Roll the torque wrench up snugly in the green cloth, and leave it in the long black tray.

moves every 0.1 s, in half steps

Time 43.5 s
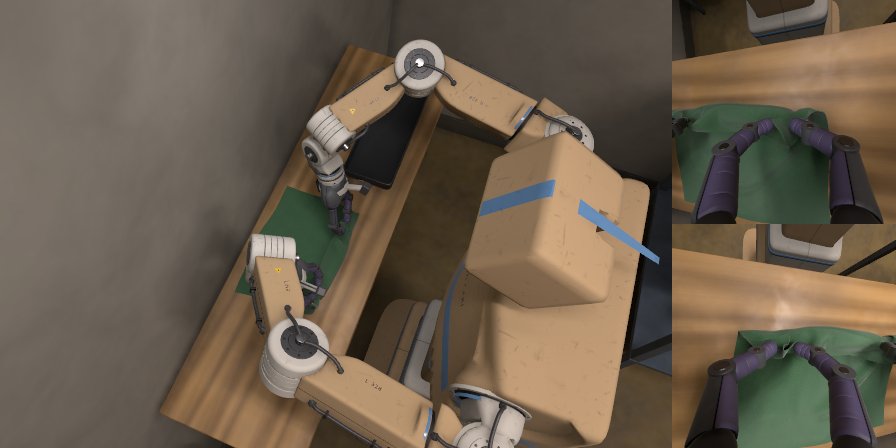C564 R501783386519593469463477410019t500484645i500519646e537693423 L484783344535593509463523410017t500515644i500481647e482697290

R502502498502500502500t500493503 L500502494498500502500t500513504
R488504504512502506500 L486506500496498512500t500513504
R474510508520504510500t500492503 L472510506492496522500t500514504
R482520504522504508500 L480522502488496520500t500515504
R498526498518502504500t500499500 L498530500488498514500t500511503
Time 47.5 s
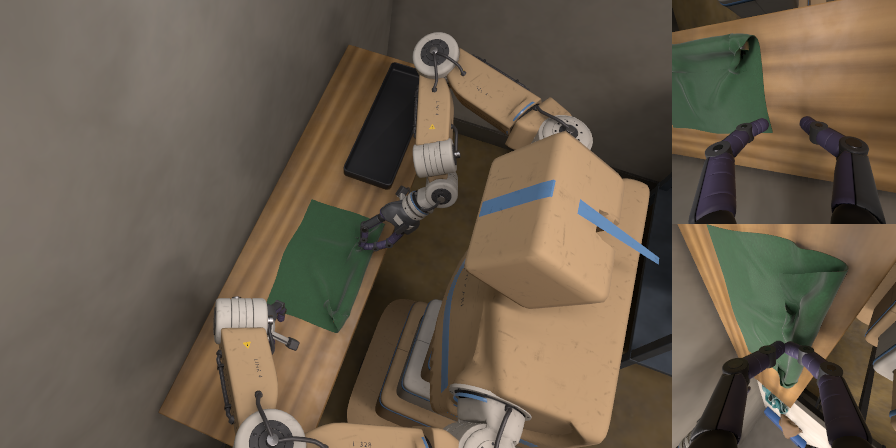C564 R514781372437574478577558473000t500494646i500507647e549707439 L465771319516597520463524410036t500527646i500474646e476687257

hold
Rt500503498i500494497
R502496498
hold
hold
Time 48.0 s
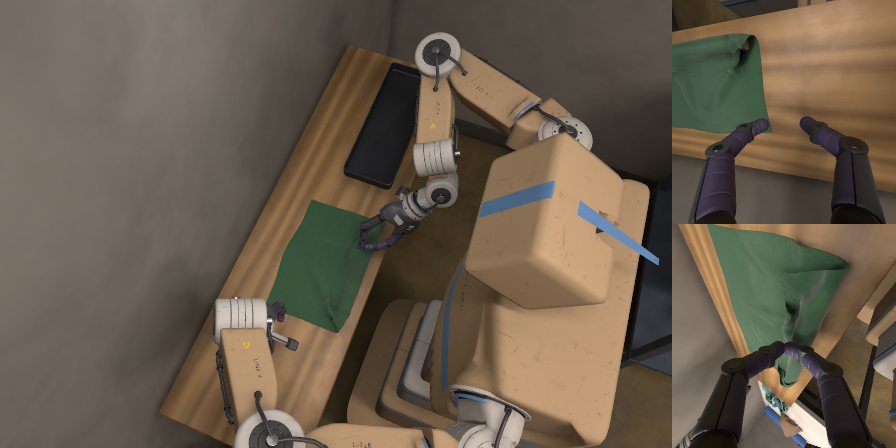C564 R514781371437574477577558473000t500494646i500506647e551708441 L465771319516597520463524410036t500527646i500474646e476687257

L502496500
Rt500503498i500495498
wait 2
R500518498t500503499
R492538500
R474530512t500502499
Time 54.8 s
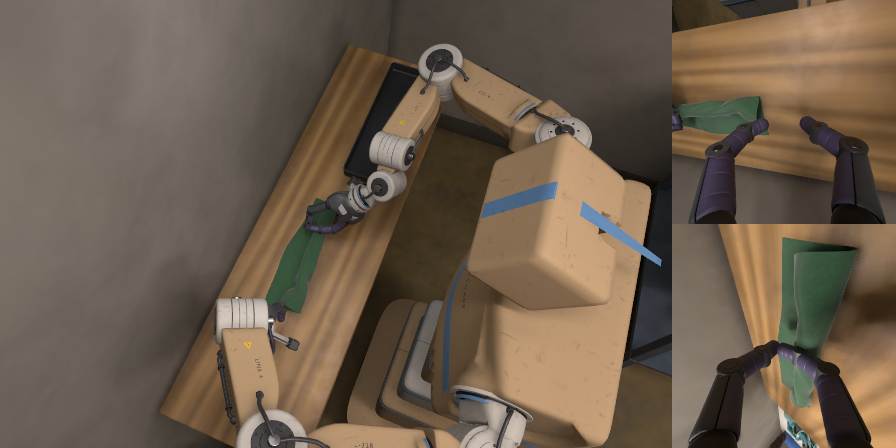C564 R481784384431571489570564468000t500488647i500498643e553717441 L465771319516597520463524410036t500527646i500474646e476687257

R442512527t500530484i500475483
R446512525t500530484
R448512525
R448510525i500474482
R464496519502500502500t500529484i500473482
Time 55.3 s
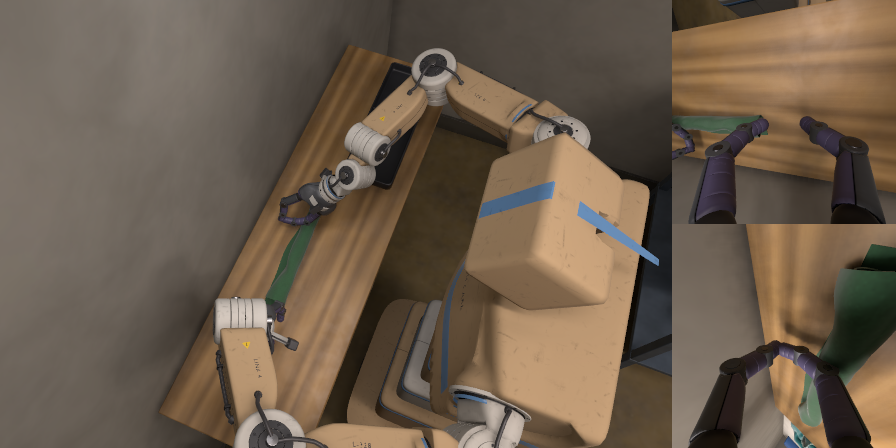C564 R465786390431572489571563468000t500490647i500499644e549717438 L465771319516597520463524410036t500527646i500474646e476687257

R498468504502504502500
R540456483502506504500t500529484i500472482e502474506
R577470467504508502500
R575488469i500471481
R540494483
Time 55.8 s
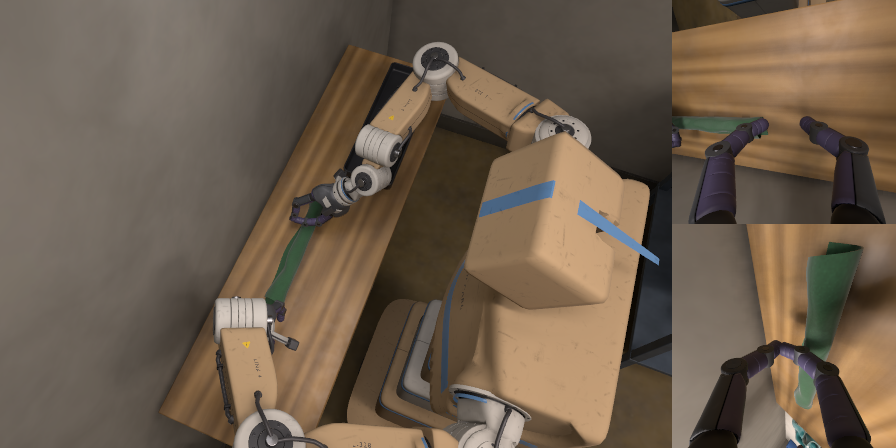C564 R475780387430571494569565467000t500491648i500500644e550713439 L465771319516597520463524410036t500527646i500474646e476686257

R510498496500500500500t500518491i500485492
Rt500512494i500492496
R502498498t500506497i500500499
Rt500505497i500501500
R502498498
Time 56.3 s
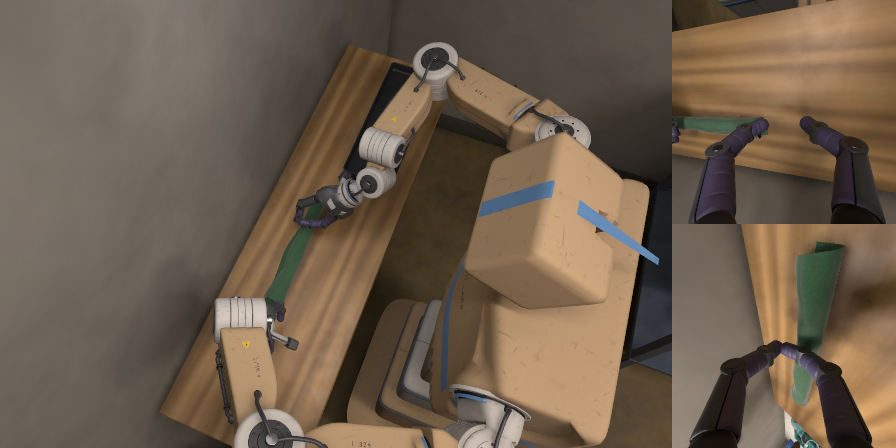C564 R476780386430571494569564467000t500491647i500503645e550713439 L465771319516597520463524410036t500527646i500474646e476686257

R502516498
R500534498t500504498i500499500
R484526504
R464512515t500509496i500495498
R452508521t500520490i500485492
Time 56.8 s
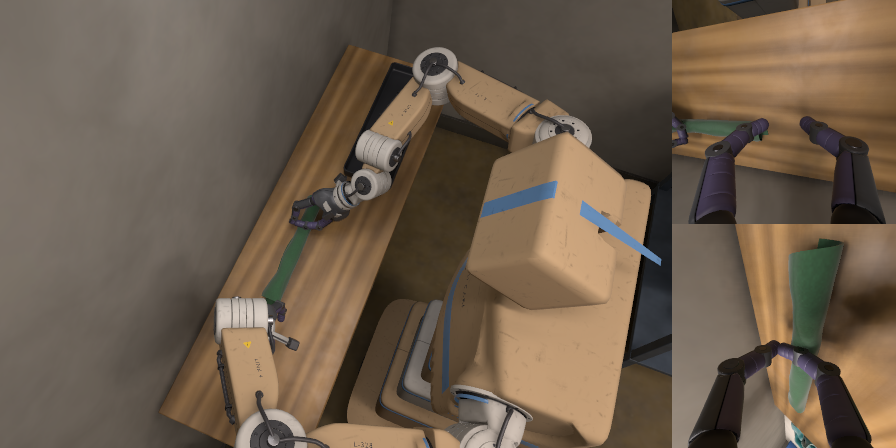C564 R474784387430571494569565466000t500488647i500499643e549716438 L465771319516597520463524410036t500527646i500474646e476686257

R448510523t500529484i500476483
R450512523t500530484i500475483
R454510521
R454510521t500530484
R458506521
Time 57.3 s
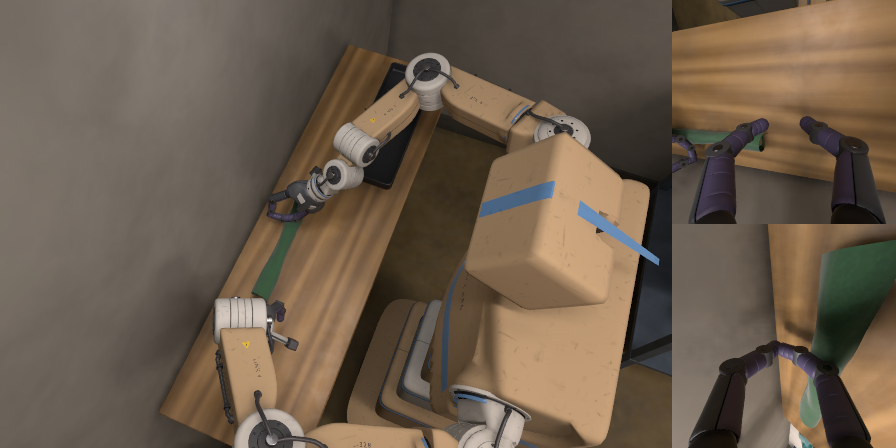C564 R458785392431572494569564466000t500490647i500499643e546716434 L465771319516597520463524410036t500527646i500474646e476686257

R482484510i500473482
R512460498
R518462496t500529484
R510482496
hold
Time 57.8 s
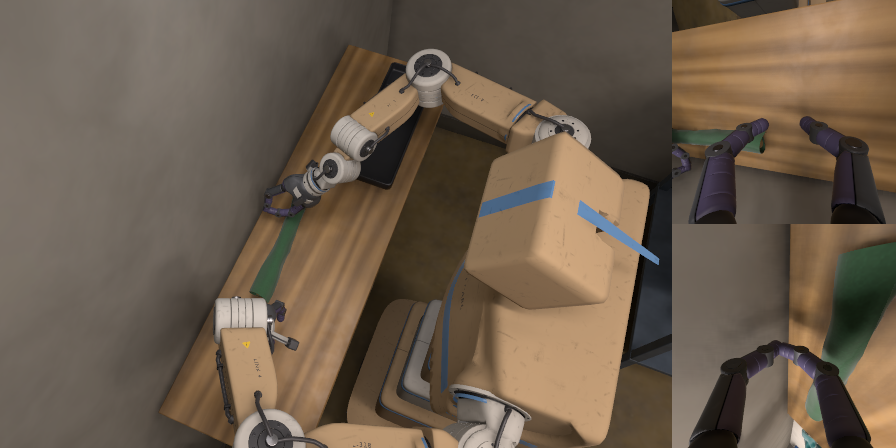C564 R458780393430571494569564467000t500491648i500500644e546714435 L465771319516597520463524410036t500527646i500474646e476686257

Rt500523488i500480488
Rt500516491i500488493
Rt500510495i500496498
Rt500505497i500502501
R504496496498500496500t500503498i500503501e492488494
R508494488494496484500t500493499i500512502e484478486
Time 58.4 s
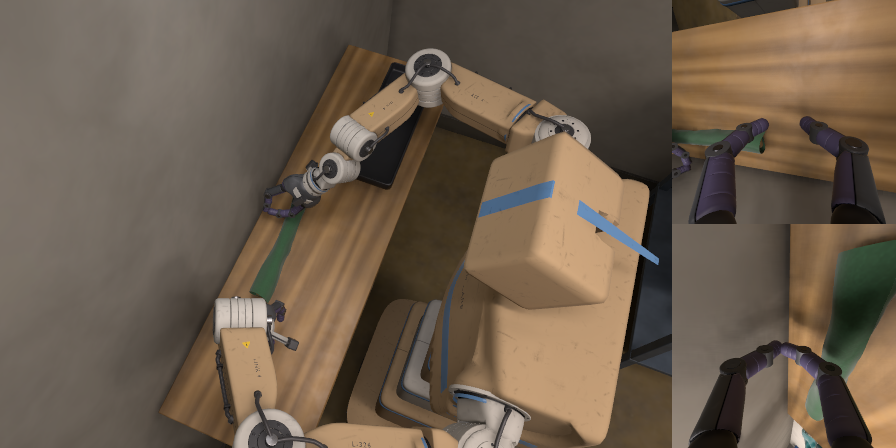C564 R458780393431572493569564466000t500490647i500503645e545713435 L465771319516597520463524410036t500527646i500474646e476686257

R512492480488492472500t500481500i500527503e478476478
R514490472485492464500t500475500i500532502e471474468
R515488468485492462500t500478499i500525500
R517488466485492464500t500488499i500513499
R517488468485492466500t500496499
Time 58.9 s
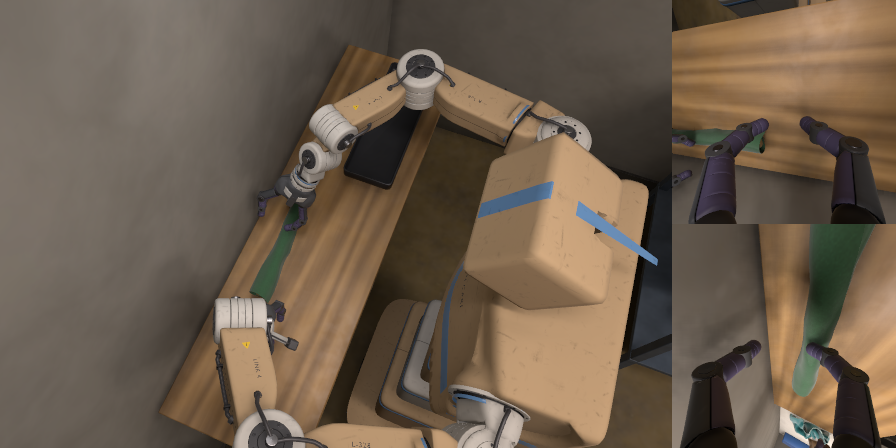C564 R461779385456587479587536466055t500463646i500535647e539706427 L465771319516597520463524410036t500527646i500474646e476687257

R518490472485490464500i500501500
R516492474485490464500
R514496478485492464500t500501500i500499500
R512494482487492470500
R506488488494496484500
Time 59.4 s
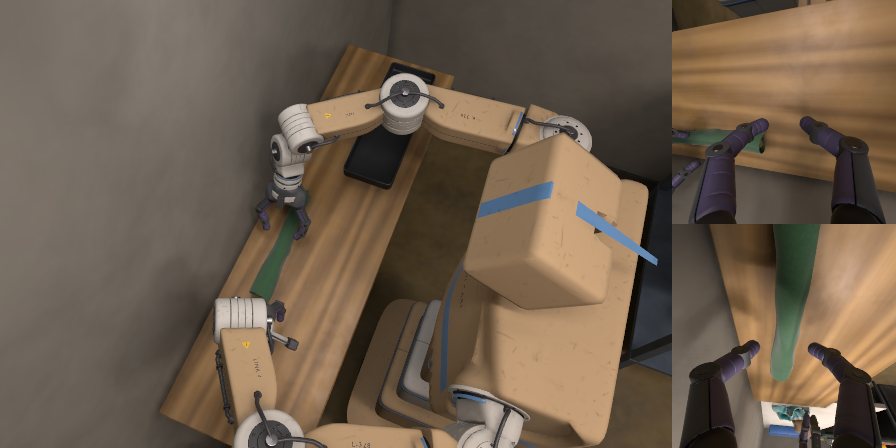C564 R465778379487593465596503471056t500464646i500536647e529702407 L465771319516597520463524410036t500527646i500474646e476687257

Rt500501500i500499500
hold
hold
hold
hold
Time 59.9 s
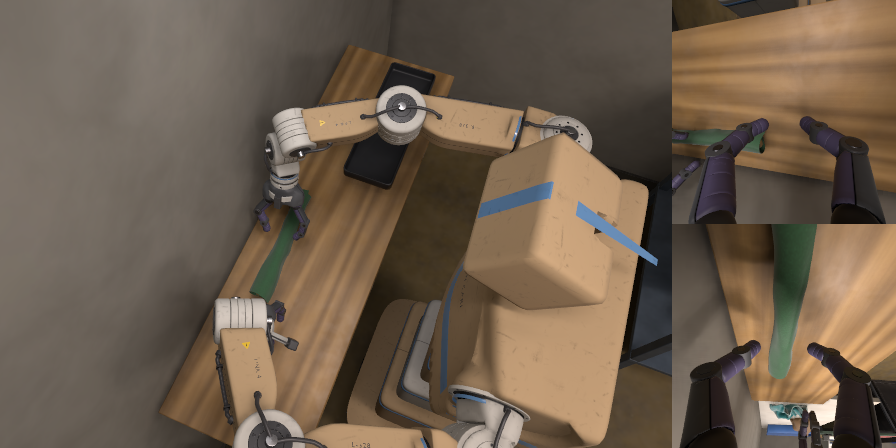C564 R465777378489593464596500471055t500464646i500536647e528702403 L465771319516597520463524410036t500527646i500474646e476687257

R510498500
R512498500
hold
R508498502
hold
hold
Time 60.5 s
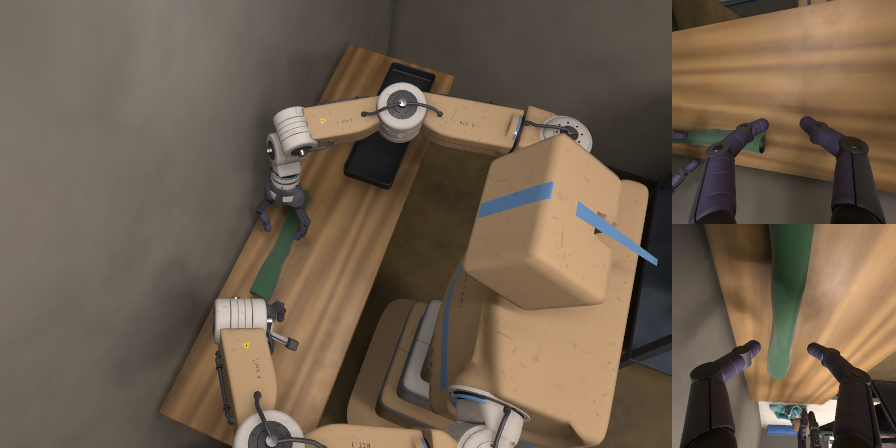C564 R465777378489593465596500471055t500464646i500536647e528702404 L465771319516597520463524410036t500527646i500474646e476687257

R506522500500502500500
R506544500500506500500
R504548500500508500500
R504538502
R506528500500504502500
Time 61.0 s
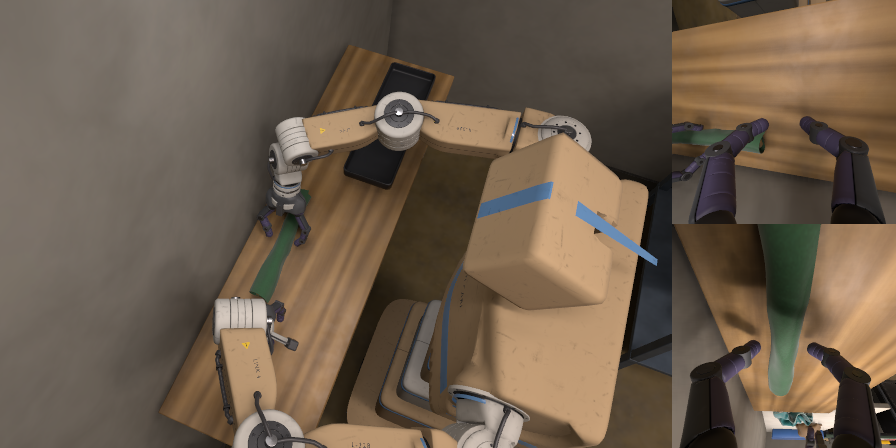C564 R465787379488593465594500467055t500464646i500536647e528708403 L465771319516597520463524410036t500527646i500474646e476687257

R506518500
R506506500
hold
R506500500500500500500
Rt500505500i500495500
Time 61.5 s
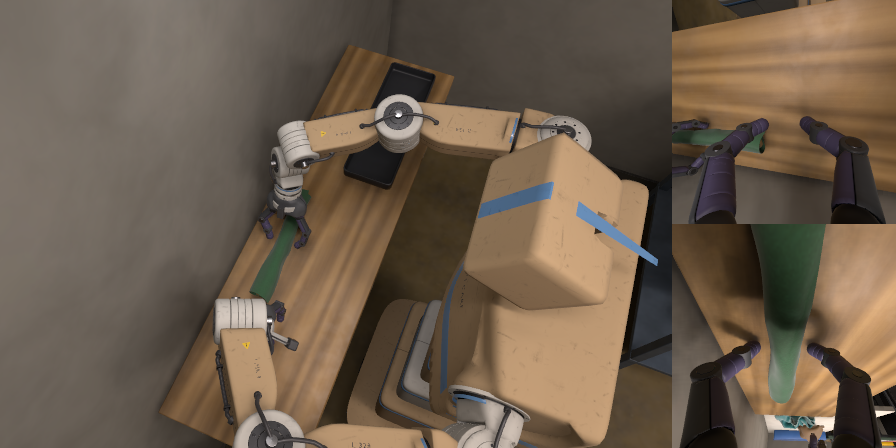C564 R465789379487593465594500466054t500464646i500535647e528709403 L465771319516597520463524410036t500527646i500474646e476687257

hold
Rt500505500
Rt500505500i500495500
Rt500505500i500495500
Rt500505500i500495500
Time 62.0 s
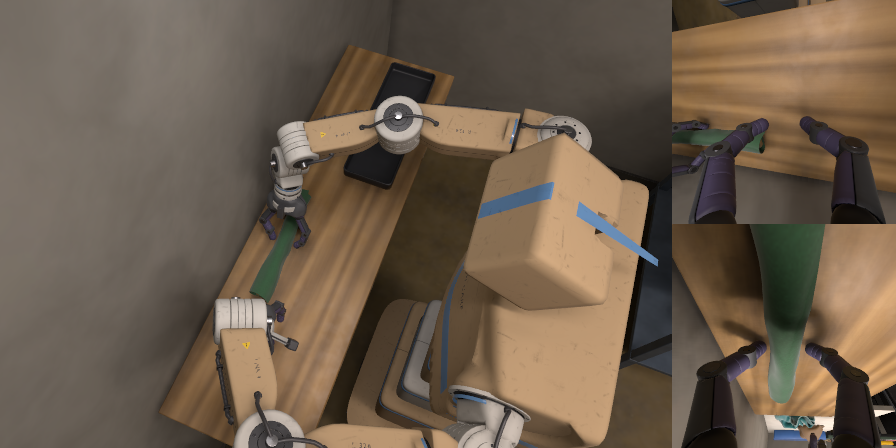C564 R465789378487593465594500466044t500472646i500533647e528709403 L465771319516597520463524410036t500527646i500474646e476687257

Rt500505500i500495500
Rt500505500i500495500
Rt500505500i500495500
Rt500505500i500499500
Rt500505500
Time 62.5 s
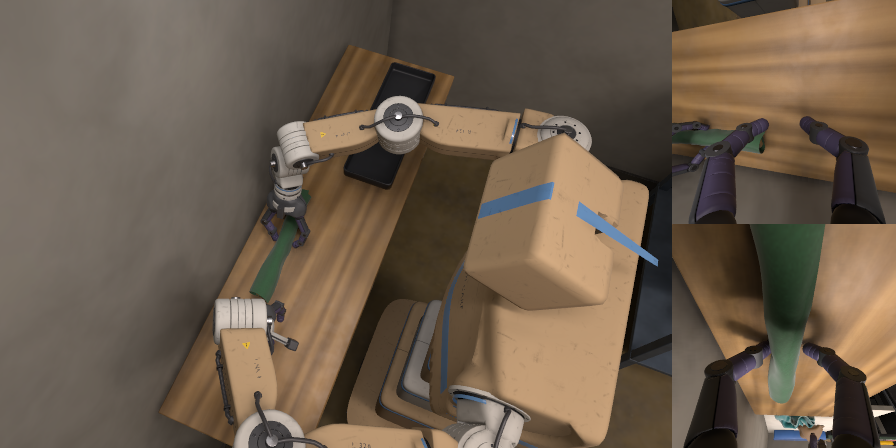C564 R465789378487593465594500466034t500480646i500530647e528709403 L465771319516597520463524410036t500527646i500474646e476687257

Rt500505500i500501500
Rt500505500
Rt500505500
Rt500505500
Rt500505500
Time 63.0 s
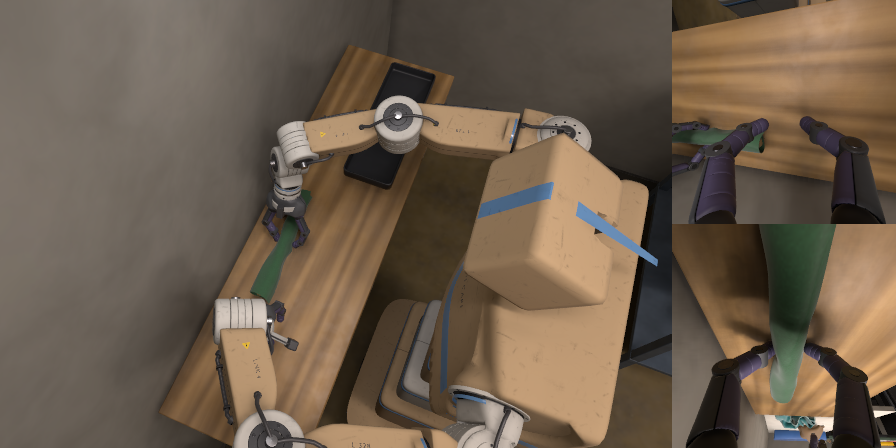C564 R465789379487593465594500466029t500486646i500531647e528709403 L465771319516597520463524410036t500527646i500474646e476687257

Rt500506500
Rt500506500
Rt500506500
Rt500507499
Rt500507499
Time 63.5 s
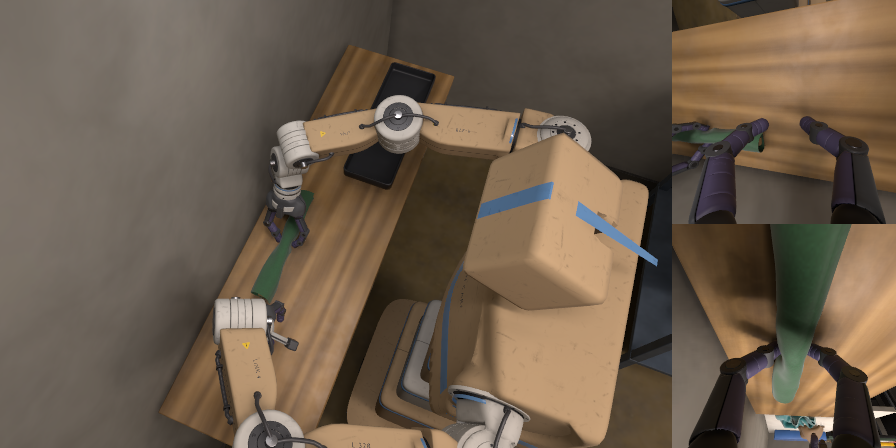C564 R464789379486593465594501466023t500492647i500531647e528709403 L465771319516597520463524410036t500527646i500474646e476687257

Rt500507499
Rt500505498i500493499
Rt500513493i500478494
Rt500521487i500466488
Rt500523485i500463485
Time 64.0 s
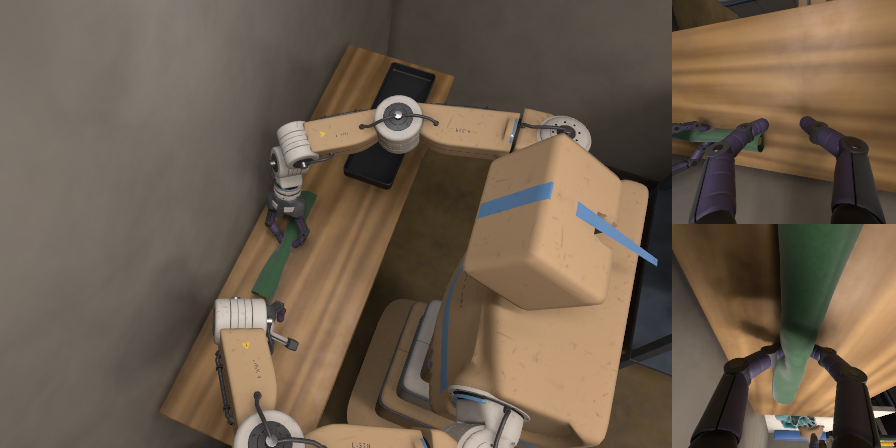C564 R465789379487593465594501466018t500496646i500531646e528709403 L465771319516597520463524410036t500527646i500474646e476687257

Rt500522486
R508498500i500464486
Rt500518489
hold
hold
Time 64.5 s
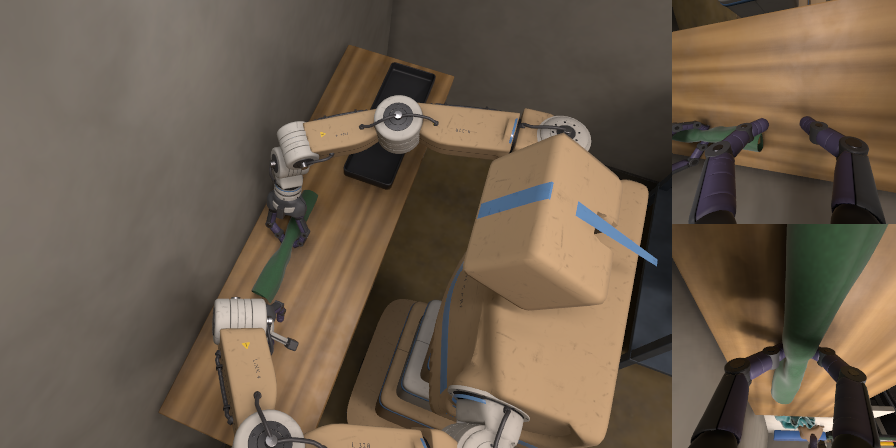C564 R465790378487593465594500466013t500499644i500529646e528710403 L465771319516597520463524410036t500527646i500474646e476687257

hold
R508486500
R508474500
R508462500
R512452500
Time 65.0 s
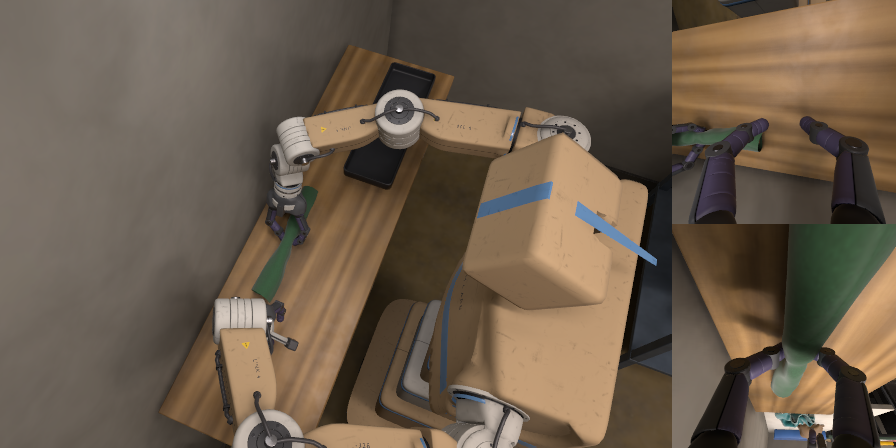C564 R465787379487593465594500466013t500499644i500529646e529707405 L465771319516597520463524410036t500527646i500474646e476687257

R524442502
R532434503i500466487
R538440505
R536448505t500519489e517472536
R526470504498498498500e508480518
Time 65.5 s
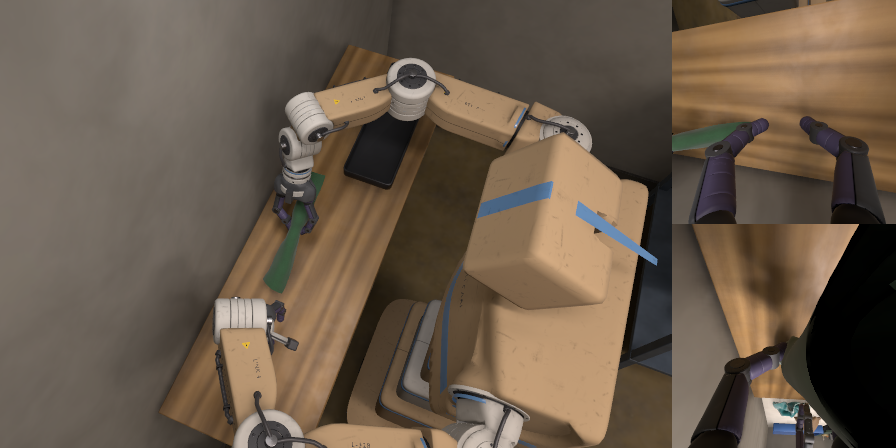C564 R471772380486593466594501466011t500499644i500527646e533700418 L465771319516597520463524410036t500527646i500474646e476686257

R512486502e500488500
hold
Rt500519488i500467486
hold
hold
R504496498
